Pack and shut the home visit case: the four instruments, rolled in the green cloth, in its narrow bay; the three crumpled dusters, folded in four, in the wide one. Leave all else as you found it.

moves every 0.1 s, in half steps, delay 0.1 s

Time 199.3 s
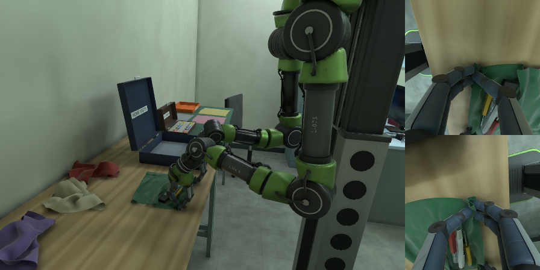C518 R497630495499600500595500468000t500492645i512510646m488509647e597581512 L486630446500600500404500529000t500508646i512495647m488495647e573581392

R502504499t500500499i500495500m500494500 L502506499t500479488i500517491m500517491
Ri500494500 L500504500t500469480i500523485m500524485
Rt500500499i500494499m500498499 Li500523486
Ri500494499 L502504499
Rt500505498i500496498m500495498 L502504499
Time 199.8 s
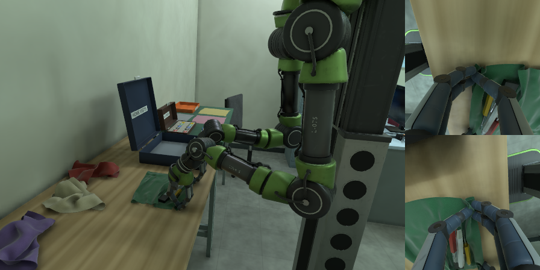C518 R497630495500600500595500468000t500491646i512506647m488505647e597581512 L486630446500600500404500529000t500507645i512498646m488498646e573581392

Rt500516492i500488494m500486494 L502506499
Rt500526484i500480488m500478488
Rt500530481i500476486m500476486
Rt500529481
hold
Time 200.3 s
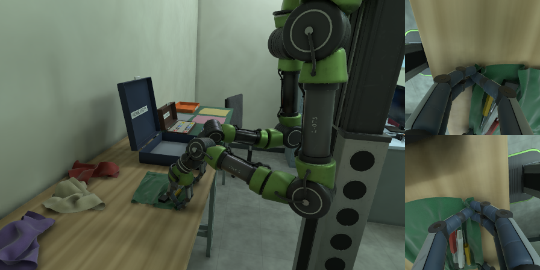C518 R497630495500600500595500468000t500493645i512504646m488503646e597581512 L486630446500600500404500529000t500507644i512498646m488498646e573581391

Ri500478487
hold
Rt500528482
R503504501 L502504499
hold
R503506501
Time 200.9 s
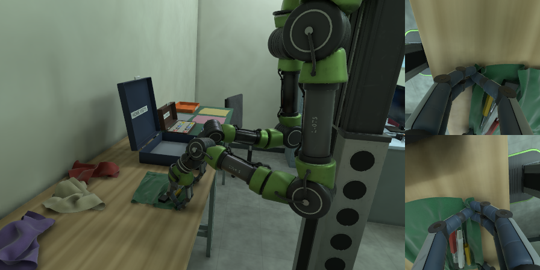C518 R497630495500600500595500468000t500493644i512504646m488503646e597581512 L486630446500600500404500529000t500507644i512498646m488498646e573581391

L502506499
hold
R502504499
hold
hold
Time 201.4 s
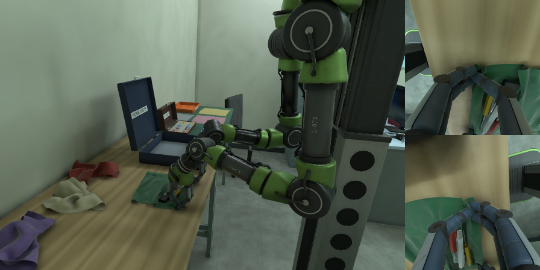C518 R497630495499600500595500468000t500493644i512504646m488503646e597581512 L486630446500600500404500529000t500507644i512498646m488498646e573581391

hold
hold
hold
hold
hold
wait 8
